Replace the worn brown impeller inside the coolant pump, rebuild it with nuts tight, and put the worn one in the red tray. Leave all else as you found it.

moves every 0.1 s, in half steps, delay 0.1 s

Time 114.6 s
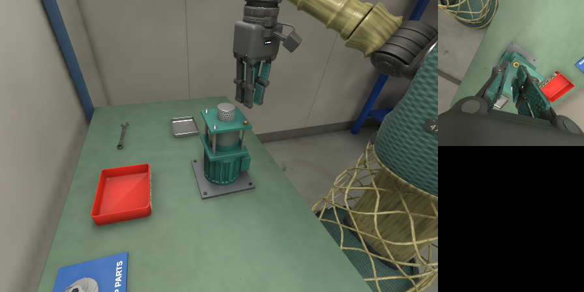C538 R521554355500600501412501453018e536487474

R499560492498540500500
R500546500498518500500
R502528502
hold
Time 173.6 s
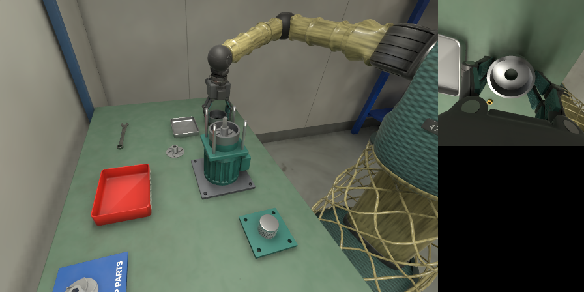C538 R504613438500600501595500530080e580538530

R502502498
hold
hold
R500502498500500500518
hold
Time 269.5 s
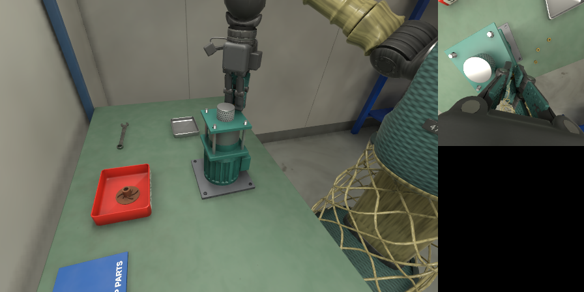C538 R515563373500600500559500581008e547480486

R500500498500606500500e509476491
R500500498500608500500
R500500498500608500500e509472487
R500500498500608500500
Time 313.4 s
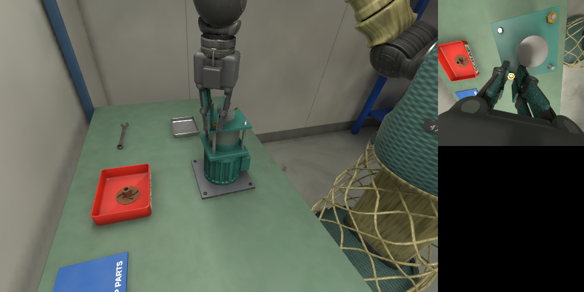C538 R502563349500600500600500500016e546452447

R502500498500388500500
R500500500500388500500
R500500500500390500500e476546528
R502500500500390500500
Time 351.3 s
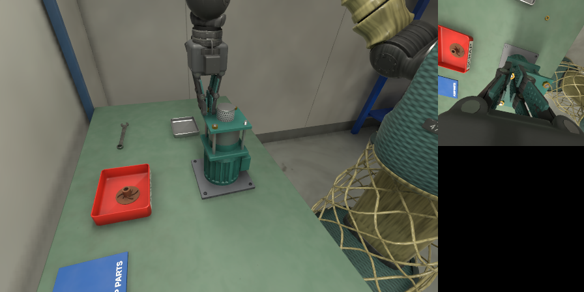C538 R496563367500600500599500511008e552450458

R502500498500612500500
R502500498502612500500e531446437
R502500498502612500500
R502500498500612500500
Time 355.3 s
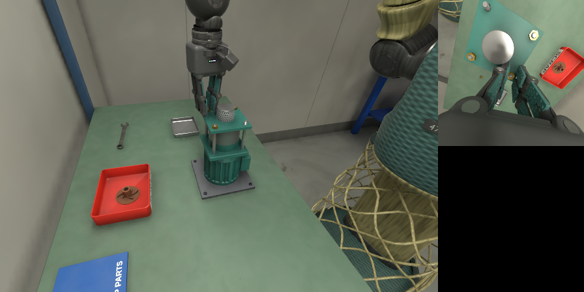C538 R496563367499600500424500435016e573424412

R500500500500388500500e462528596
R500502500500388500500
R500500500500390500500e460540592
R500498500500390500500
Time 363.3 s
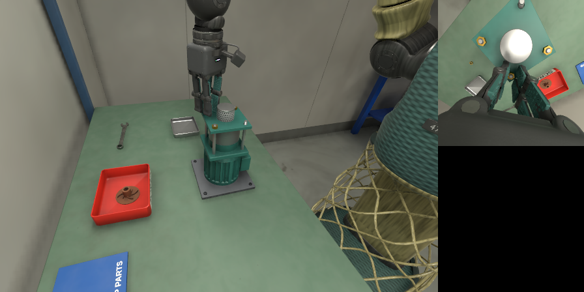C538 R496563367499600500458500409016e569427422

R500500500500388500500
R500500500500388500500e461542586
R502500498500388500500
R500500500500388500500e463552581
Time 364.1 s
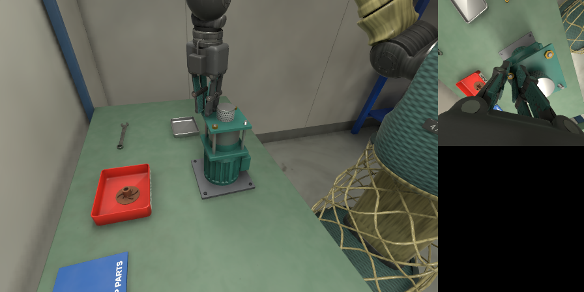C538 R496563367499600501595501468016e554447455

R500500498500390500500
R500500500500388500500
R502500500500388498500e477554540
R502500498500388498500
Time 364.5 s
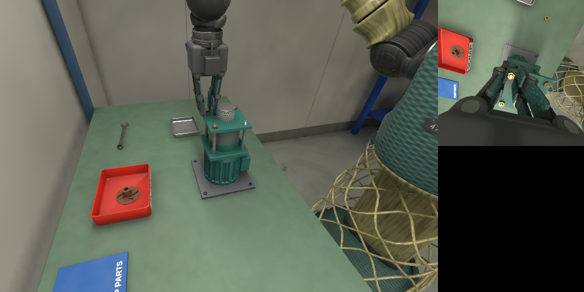C538 R496563367500600501587500548016e548458464

R500502500498388500500
R500500500498390500500e482544530
R502500500500392500500
R500500498500394500500e484540521
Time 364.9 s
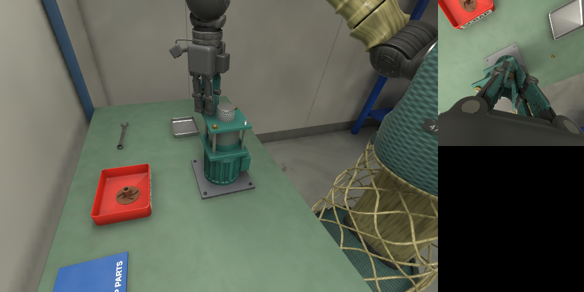C538 R496563367500600500524500597016e544468470

R500500498500394500500
R502500500500426500500
R502498500500468500500
hold
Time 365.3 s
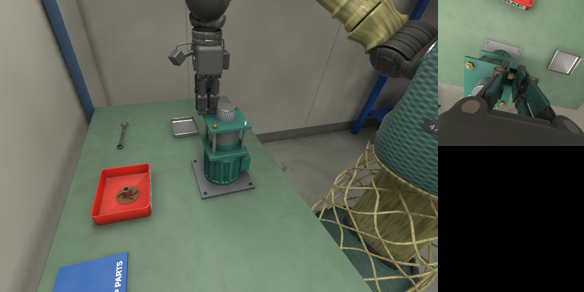C538 R496563367500600501470499596016e543473473

hold
R500500498500500500484
hold
hold
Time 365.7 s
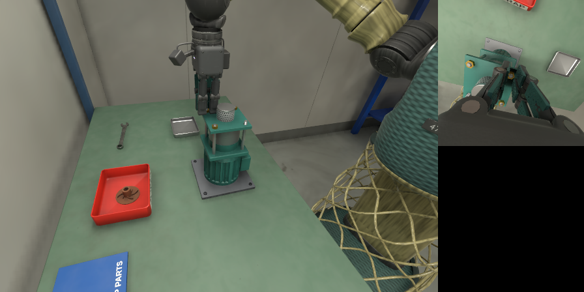C538 R496563367500600501470499595009e543473473

hold
R502500500500502500500
R502500500500532500500e502496500
R502500500500574500500
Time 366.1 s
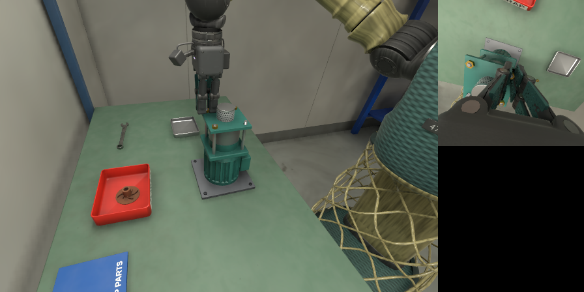C538 R496563367500600501479499598008e543472473

R502500498500600500500
R502500498500606500500e514464481
R502500498502608500500
R502500500502608500500e516460475
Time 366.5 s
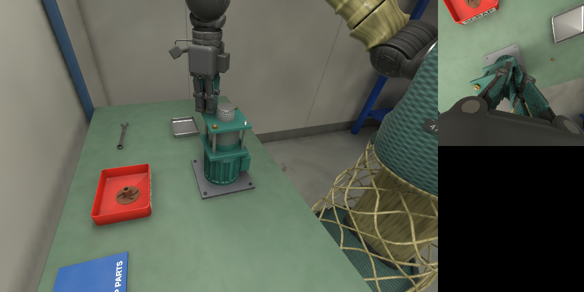C538 R496563367500600500553500585008e546465469

R502500500502610500500
R502500498500610500500e519454468
R502500498500612500500
R502500498502614500500e522448456
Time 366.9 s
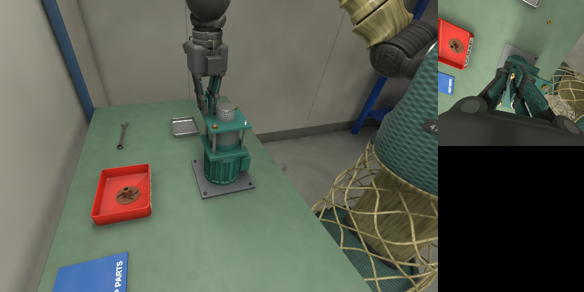C538 R496563367500600500598500519008e550455462

R502500498502616500500
R502500498502616500500
R502500500500616500500e531444439
R502500498500616500500
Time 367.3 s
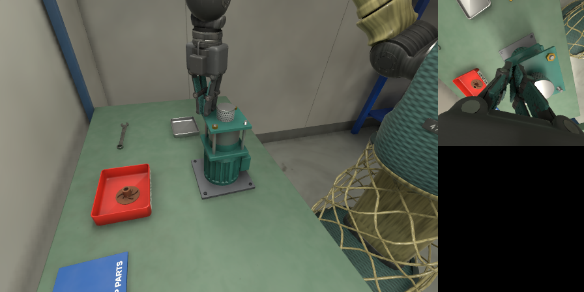C538 R496563367499600500578500437008e556443451

R502500500502616500500e534448425
R502500498502616498500
R502500498502618498500
R502500498502616500500e538454406
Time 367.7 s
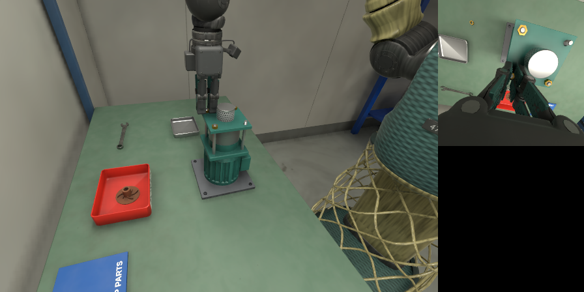C538 R496563367500600500502500400008e564432434

R502500500502616500500
R502500500502616500500
R502500500502616500500e538472398
R502500498502618500500
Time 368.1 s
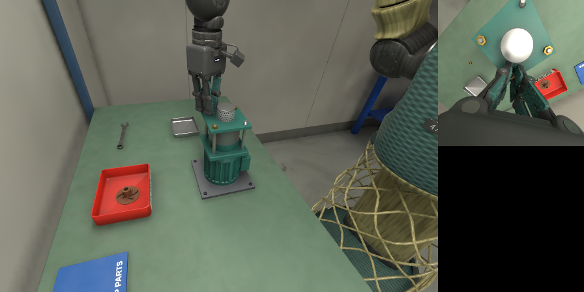C538 R496563367500600500425500434008e572425414

R502500500502618500500e537486394
R500500500502616500500
R500500500502614500500e533500395
R500500500502616500500
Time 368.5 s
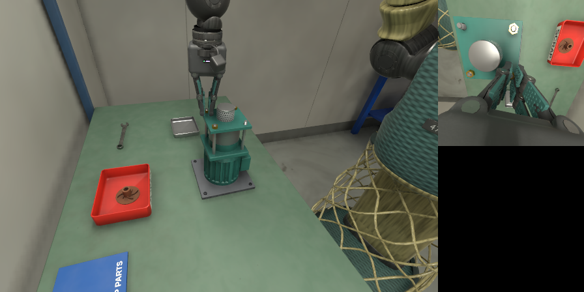C538 R496563368500600499401500515008e579422393

R500500500502618500500e533510391
R500500500504616500500
R500500500504604500500e526522401
R500500498502562500500
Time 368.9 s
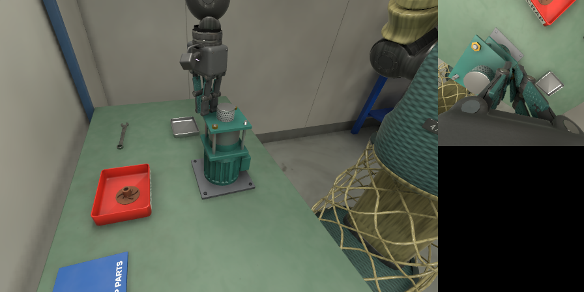C538 R496563367500600500446500584008e586425371

R500500500500522500500
hold
hold
R500500500500500500510
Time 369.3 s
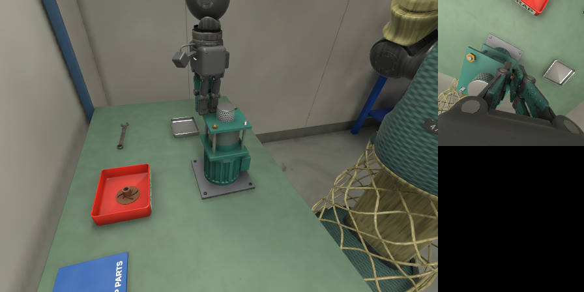C538 R496563367500600500454500589008e586426369

hold
hold
hold
R502494500500498500500
R502472500500492500500
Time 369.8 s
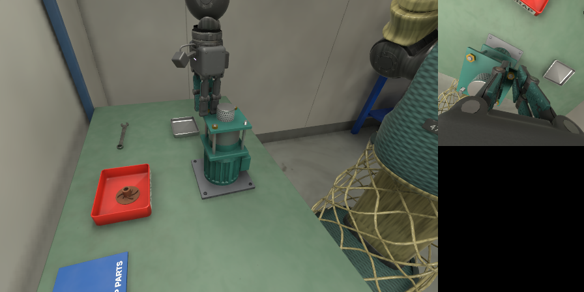C538 R496563367500600500454500589019e587426369

R502452504500478500500
R501450516500444500500
R503464534500410500500
R503482560500392500500e487470636
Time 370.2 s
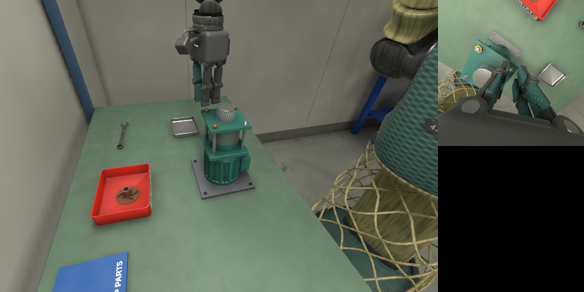C538 R496554370500600500430499571019e589420381

R507498580500390500500e479478652
R511512585500392500500e475490655
R509522582500390500500e473504653
R508536574500390500500e466518643
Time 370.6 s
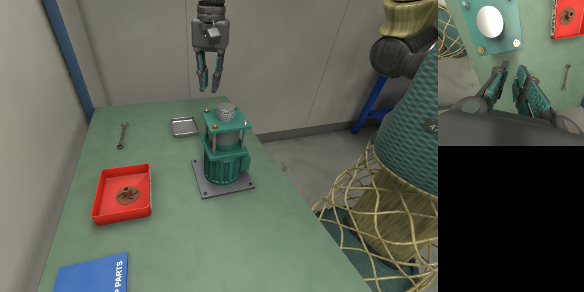C538 R498555387499600500400499497019e584418415

R506546566500392500500e461528634
R507562558500392500500e454540622
R506576552502390500500e449554615
R506586544502390500500e442564603
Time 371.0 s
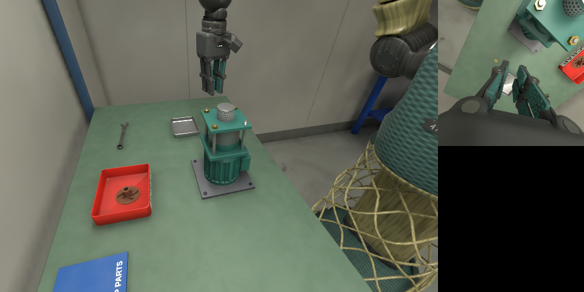C538 R499566400500600500434500425019e575427442

R503592534500390500500e439570591
R504596524500390500500e438574577
R503596516500392500500e440578569
R501586508500392502500e445578563
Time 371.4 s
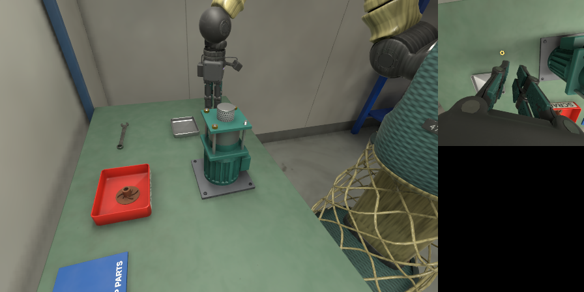C538 R500587407500600501511501401019e561443460

R501574506500392502500
R502560502498400500500
R502546500498418500500e473556540
R502524500500454502500e486532521
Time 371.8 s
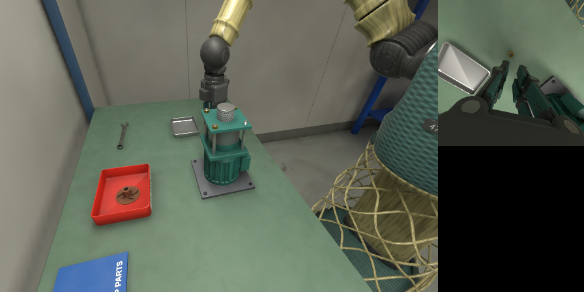C538 R500602408500600500576500436019e553458471

Re497508506
R502498498
hold
R502504504500500500506
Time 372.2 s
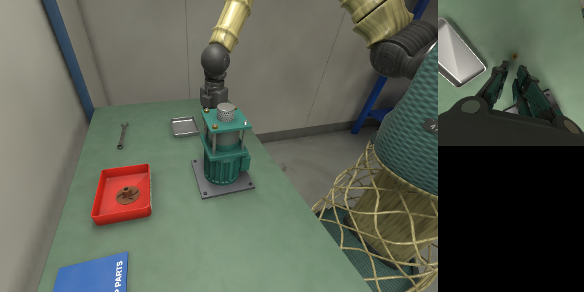C538 R500604408499600500584501446019e552459472

R512518519
R521530530
R520534528
R514534521
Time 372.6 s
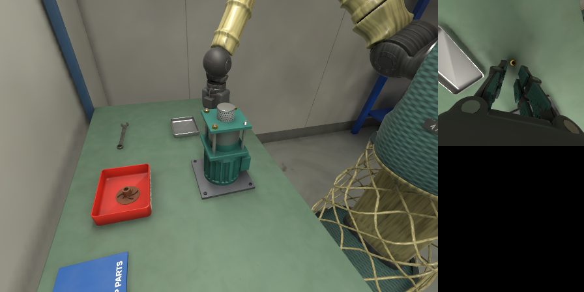C538 R503609413500600500584501446025e552460473

R507530509
R502524502e488514495
R502512498
R502504500
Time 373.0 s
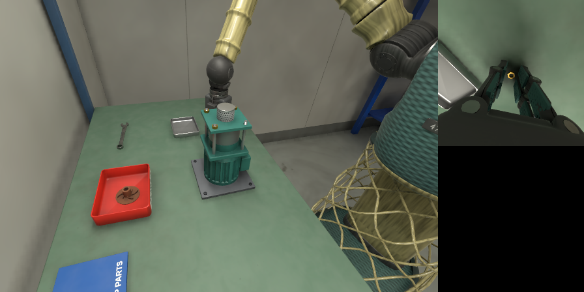C538 R504614415500600500584501446025e550462473

hold
hold
R500504500500500500490
R500504500500500500490
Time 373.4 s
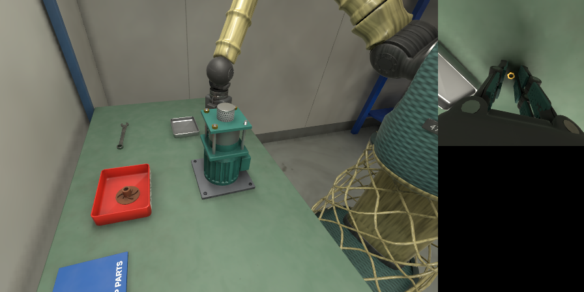C538 R504615415500600501584501446024e550462473

R502504500500500500490
R502504500500500500486
hold
hold
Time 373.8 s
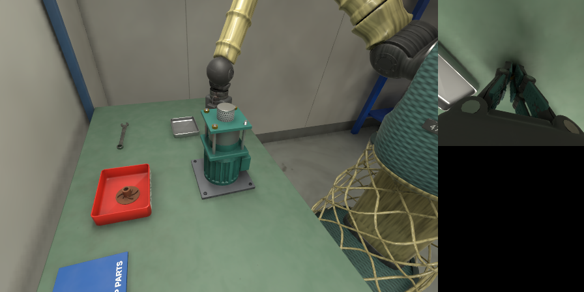C538 R504615415500600501584501446008e550462472

R500496500
R500474500500494500500
R500444498500482500500
R502412496500456500500e551488556
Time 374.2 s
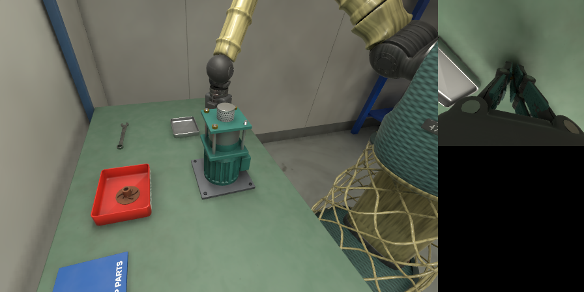C538 R504609415500600500587500451008e554460475

R503392492500432500500e560494573
R505384486500422498500e558498567
R506384477500420498500e551500554
R507386467502418500500e537502539
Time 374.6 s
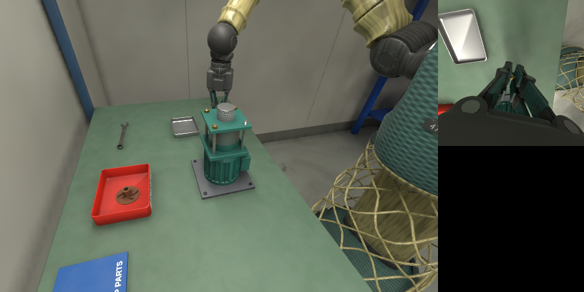C538 R505585412500600500600500503008e566459490

R511390459502418500500e524502526
R514400449500420498500e511500511
R517412436500420498500e500500498
R520424426500418500500e489498485
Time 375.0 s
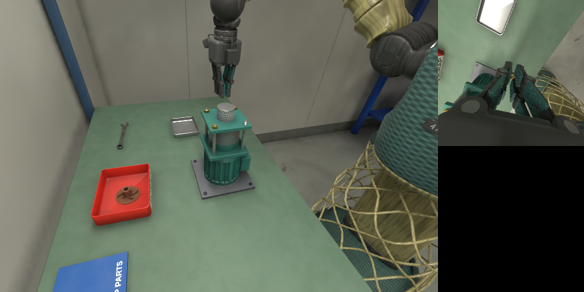C538 R507564401500600501581500559008e569459493

R523434416500418500500e478494472
R524448408500418498500
R526460401498418498500
R529474393498420498500
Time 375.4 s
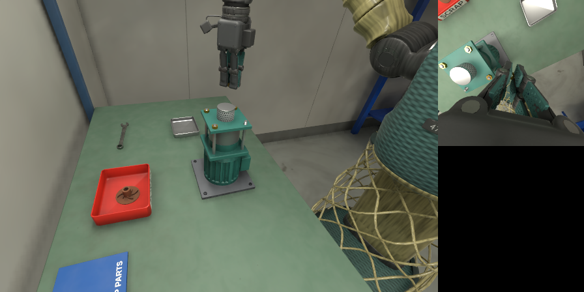C538 R513552382500600501532499595008e564456484

R531484389498420500500e452492430
R529498393498420500500e448500430
R526512405498418498500e448510436
R518532432498418498500e450524454
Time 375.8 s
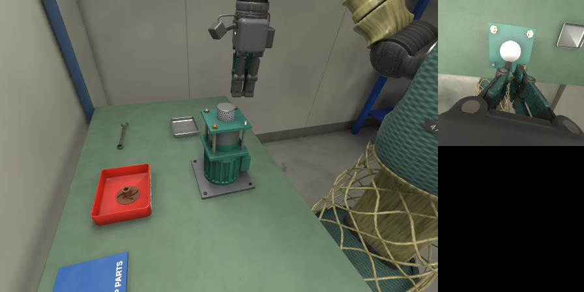C538 R519551360500600501473499596008e553455468

R512546457498424500500e455536472
R506546479498446500500
R503536492498468500500
R502516498
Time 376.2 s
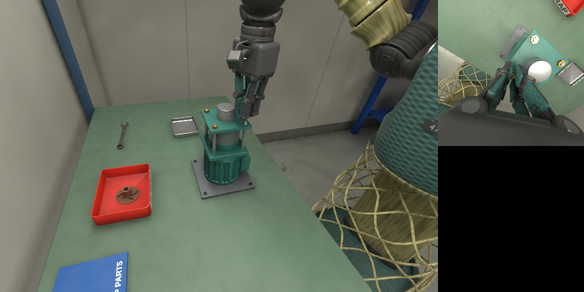C538 R520560354500600501436499577008e546461464

R502504500500496500500
hold
hold
R502504500
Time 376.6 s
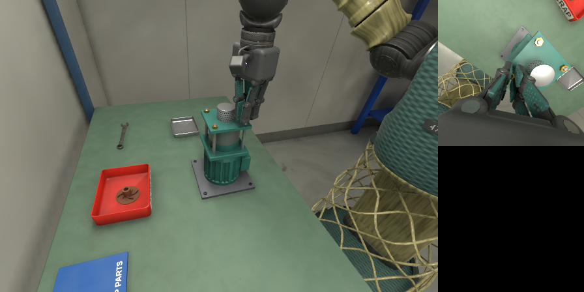C538 R520560354500600501435499576008e546461464

R502506500
R502508498
R500508498
R500508500
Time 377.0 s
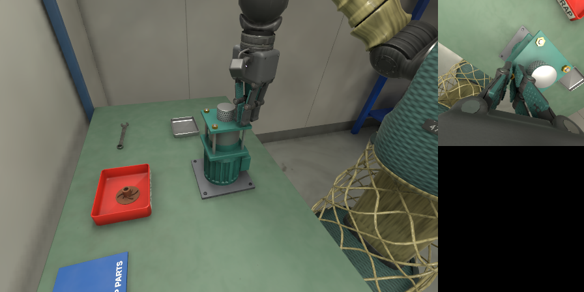C538 R520562354500600501435499576008e545461463

R500508500
hold
hold
R500504500500546500500
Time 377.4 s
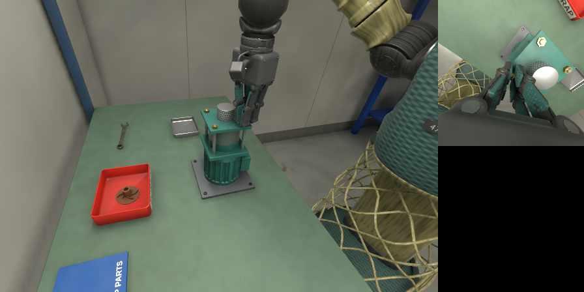C538 R520563354500600501435499576008e545462463

R500504500500592500500e518464478
R500502500502610500500
R500502500502610500500
R500502500502612500500e531448461
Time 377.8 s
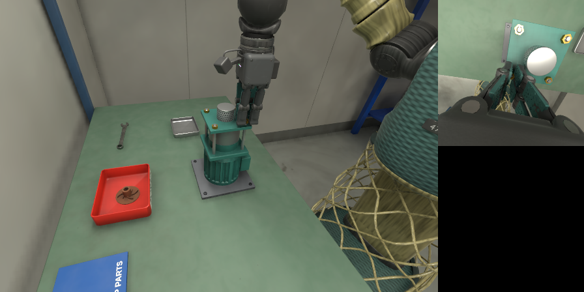C538 R520563354500600500503500600008e550452458

R500502500502616500500
R500502500502616500500
R500502500502616500500e541438442
R500502500502616500500
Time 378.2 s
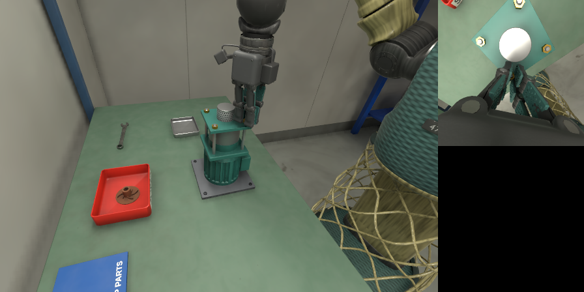C538 R520563354500600500578500563008e558440448

R500502500502616500500e548440430
R500502498502616500500
R500502498504616500500e553446415
R500502500504616500500
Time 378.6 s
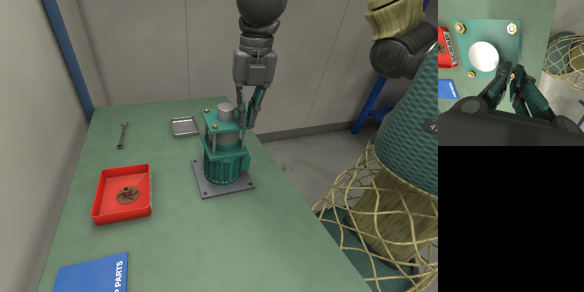C538 R520563355501600500598499481008e569428433

R500502500502616502500
R500502500502616502500
R500502500504614500500e552468401
R500502500502614500500
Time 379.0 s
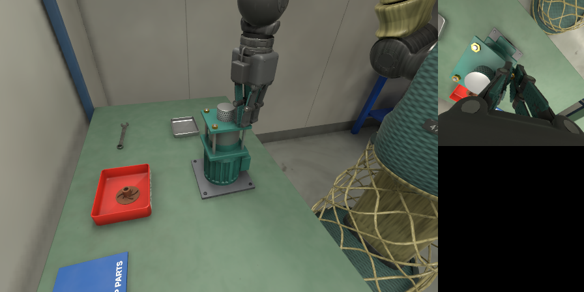C538 R520563355500600500550500413008e581420413

R500502500502616500500
R500502500502614500500
R500502500504614500500
R500502500504616500500e551500395
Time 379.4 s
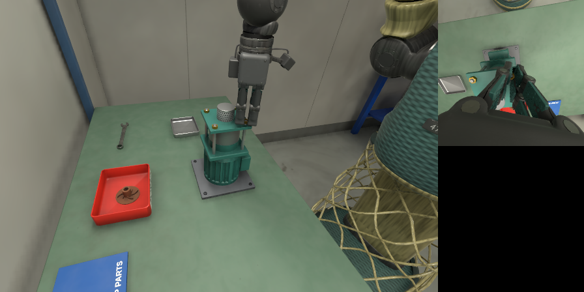C538 R520563355500600500466500406008e592416393

R500502500502616500500
R500502500502614500500
R500502500502614500500
R500502498504608500500
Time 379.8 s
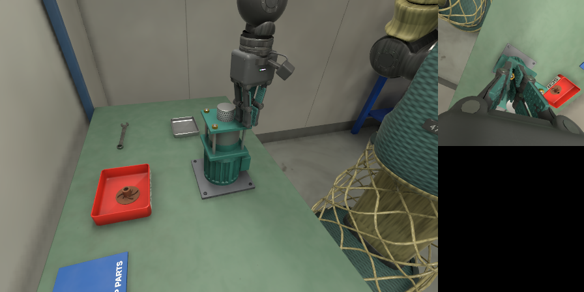C538 R520562355500600499407500465008e602419372

R500502498504598500500e528518433
R500500498502594500500e512508473
R500500500500592500500e503500492
R500500500500588500500e502500498
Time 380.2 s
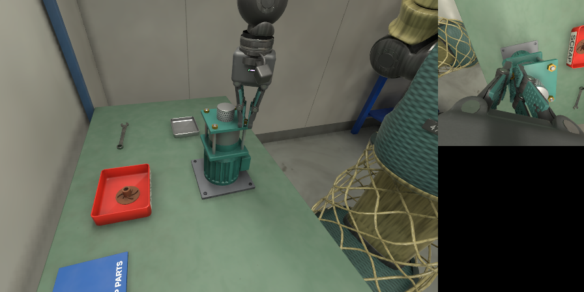C538 R520562355500600500406500535008e606421363

R500500498502560500500e498498502
R500500498500524500500
R500500498500504500500
hold
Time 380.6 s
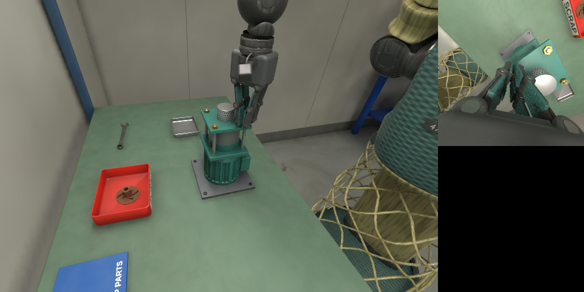C538 R520562355500600500419500559008e606421363

R500500498500500500510
R500500498500498500508
hold
hold
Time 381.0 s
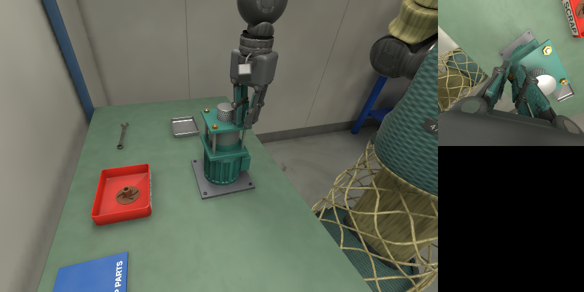C538 R520562354500600501419500559016e606421363

R502500500500496500500
R502500502500462500500
R500500500500416500500
R500500502498390500500e456478600
